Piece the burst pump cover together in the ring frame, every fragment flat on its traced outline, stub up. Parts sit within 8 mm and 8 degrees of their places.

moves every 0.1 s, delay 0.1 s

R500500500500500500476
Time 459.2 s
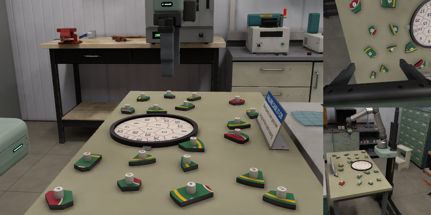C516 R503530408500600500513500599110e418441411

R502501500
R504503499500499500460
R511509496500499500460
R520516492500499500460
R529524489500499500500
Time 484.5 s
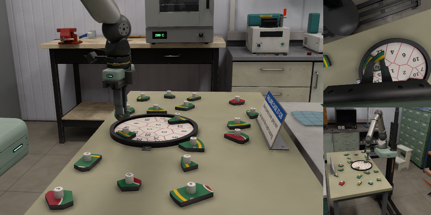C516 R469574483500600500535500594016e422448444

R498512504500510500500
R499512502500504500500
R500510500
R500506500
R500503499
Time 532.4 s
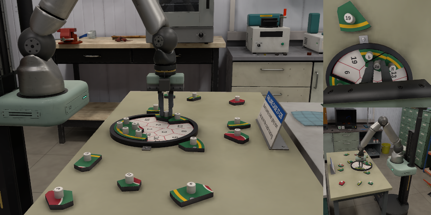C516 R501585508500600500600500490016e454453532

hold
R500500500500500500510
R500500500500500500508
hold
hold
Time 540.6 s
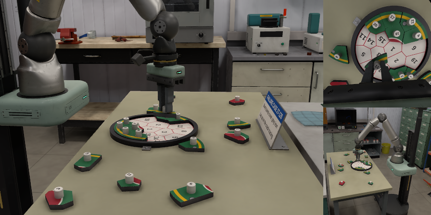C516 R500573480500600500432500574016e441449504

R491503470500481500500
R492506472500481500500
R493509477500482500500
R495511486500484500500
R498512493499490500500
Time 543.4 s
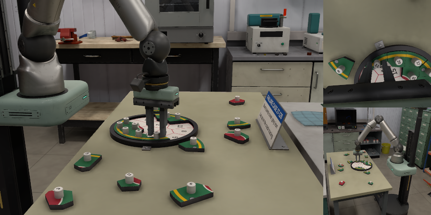C516 R494583464500600500408500540024e441457489

R499475509500494500500
R499479521500491500500
R499487533500487500500
R499494543500486500500
R499499549500486500500
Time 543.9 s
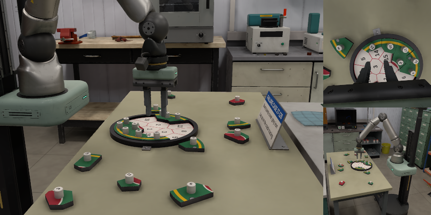C516 R494573475500600500403500523032e435449496

R499500551501486500500
R498500551501487500500
R498500551500487500500
R499501552500486500500
R498503551500486501500
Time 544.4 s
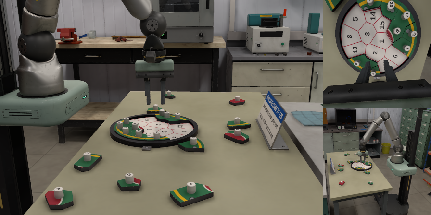C516 R493573504501600500400500497032e434445507

R498505551500486501500
R499508549501487500500
R498510546501487500500
R498511535500487500500
R499511524500488500500
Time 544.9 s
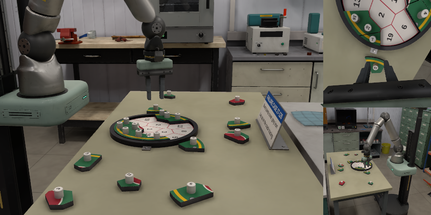C516 R492577531500600500404500470032e439445516

R500509512501492500500
R500507504
hold
hold
hold
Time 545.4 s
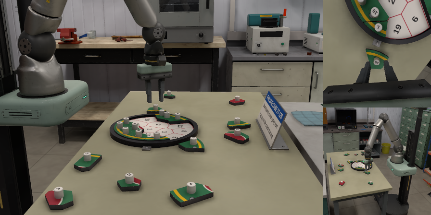C516 R492581535500600500408500462032e444447517

R500504501
R501509502
R501512501
R500512500500500500493
R500509500
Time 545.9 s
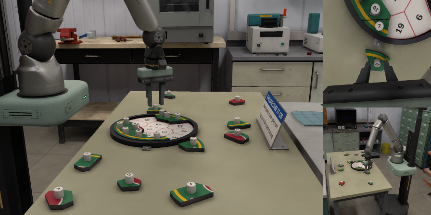C516 R492585536500600500408500462032e447449517

R500506500
hold
hold
R500500500500500500475
hold
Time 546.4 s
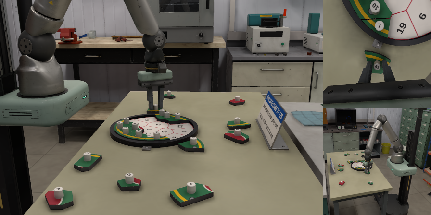C516 R492587536500600500408500461016e449451517

hold
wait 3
R500492500
R500483500500502500500
R499474499500508500500
R499470498500514500500
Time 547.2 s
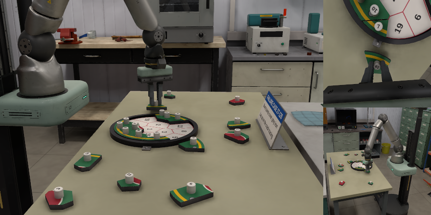C516 R492582536500600500407500464016e446449517

R499476496500517500500
R499485495500518500500
R499493494500519500500
R498498494500519500500
R498500494500519500500
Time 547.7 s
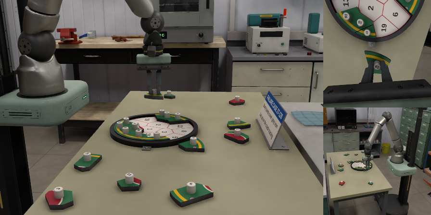C516 R491573533500600500400500498016e436443520

R499499494500518500500
R499499493499518500500
R498500493500519500500
R498500494500519500500
R498499494500518500500
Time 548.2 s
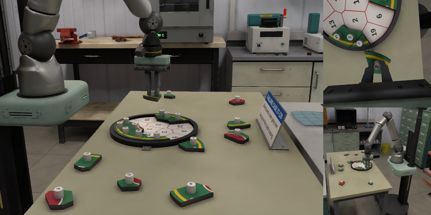C516 R490573529500600500406500534016e435443521

R499499494500518500500
R499499493500519500500
R498500494500519500500
R498500494500518500500
R498499494500518500500
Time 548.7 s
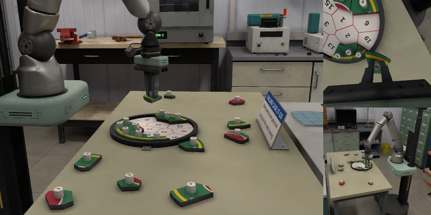C516 R489573526500600500424500565016e434442522

R498499493500519500500
R498499494500519500500
R499499494500518500500
R499499494500518500500
R498500493500519500500
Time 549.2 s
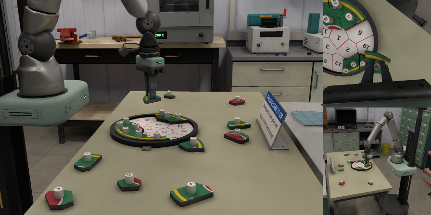C516 R489573522500600500452500588016e434442523

R498500493500519501500
R498499494500518501500
R498499494500518500500
R498499494500519499500
R499500494500519500500
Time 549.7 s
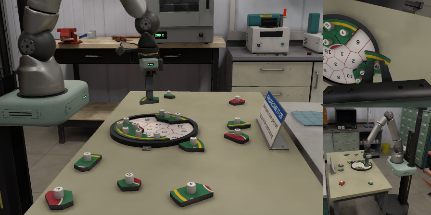C516 R488573519500600500487500599016e433442524

R499500494500518500500
R498499493500518500500
R497499493500519500500
R498500494500519500500
R499500494500518500500
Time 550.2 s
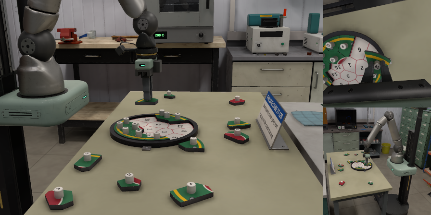C516 R487573515500600500524500597016e433441525

R499499494500518500500
R498499494500519500500
R498502494500519500500
R499505494500518500500
R499508495500517500500
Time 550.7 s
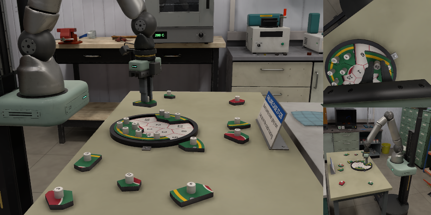C516 R486574512500600500557500582016e434442525

R499511497500516500500
R500512499500510500500
R500512500500504500500
R500509500
R500506500
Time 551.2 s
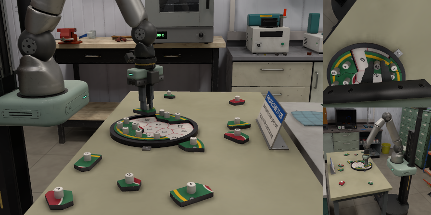C516 R485580511500600500572500570016e439444525

R500503500
hold
hold
hold
R499503500
R499506501
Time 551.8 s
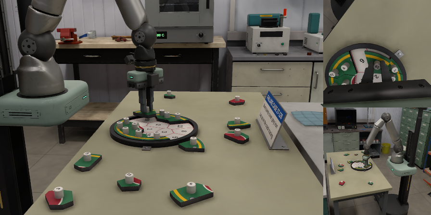C516 R486582511500600500572500570016e441445525

R501508502
R501507502
R501504502
R500502501
hold
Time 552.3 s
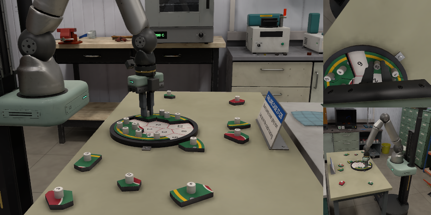C516 R486585512500600500572500570016e444447524

R500500500500500500510
R500500500500500500508
hold
hold
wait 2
R500493500
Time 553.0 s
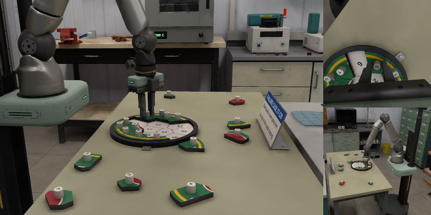C516 R486585512500600500572500570024e445447524

R500485501500499500508
R500478504500496500500
R503475509500491500500
R506480521500486500500
R509487534500483500500
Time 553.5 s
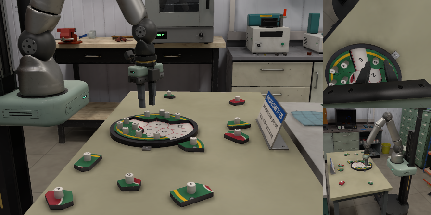C516 R486576514500600500566500575032e437443526

R511494545500482500500
R512498551500481500500
R513500553500481500500
R514500553501481500500
R513501553501481500500
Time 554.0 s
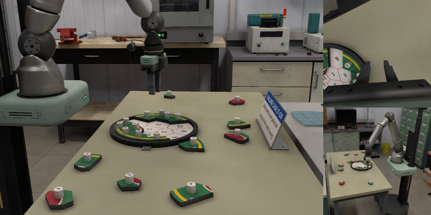C516 R492573538500600499536500593032e437443534

R513501553500481500500
R513502553500481500500
R514505552500481500500
R513508551500482500500
R512511548501482500500
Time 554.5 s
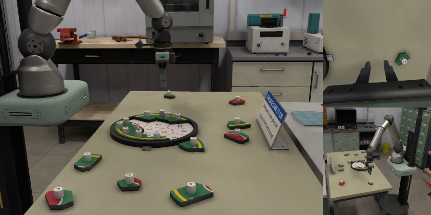C516 R500574568500600499500501600032e445448544

R509512537501482500500
R506511524500484500500
R503508513500490500500
R501506504500496500500
R501503500
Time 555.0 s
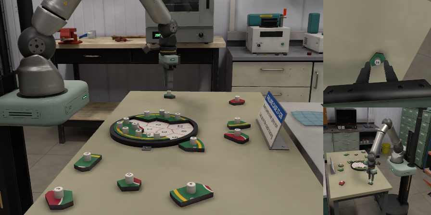C516 R504580586499600500471500596032e453455552

hold
hold
R501504499
R501509500
R501512500
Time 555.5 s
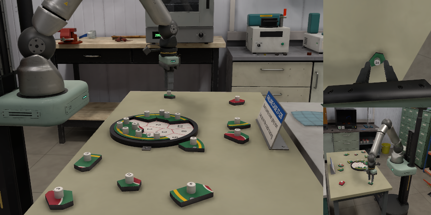C516 R504581586500600500470500595032e454456552

R501511500500500500493
R500509500
R500506500
R500503500
hold
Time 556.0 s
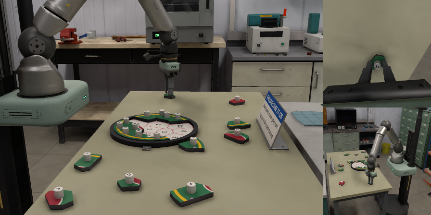C516 R505587586500600500470500595025e457458553

hold
R500500500500500500475
hold
hold
hold
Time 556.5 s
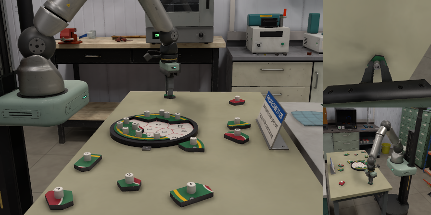C516 R505587586500600500470500595016e457459554

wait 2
R500492500
R499483499500502499500
R499474493501508499500
R499471485500514500500
R498476475500517501500
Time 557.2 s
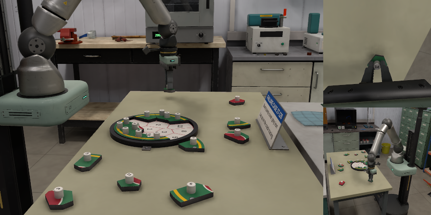C516 R505578583501600500478500598016e453455551

R496486467500518501500
R496493461500519500500
R497498460500519500500
R497500459500519500500
R496500460500519500500
